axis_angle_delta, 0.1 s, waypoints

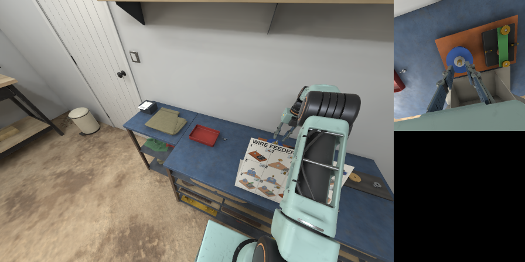R 674 -102 958, 1 0 -100, -3 -100 0, 34. Base. Camera -5 165 1544, 65 26 -71, 37 -93 0

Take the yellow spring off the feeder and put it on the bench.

position: 0.0 0.0 -2.6; rotation: -0.40 -0.46 0.79 0.1
base: 0.0 0.0 0.0
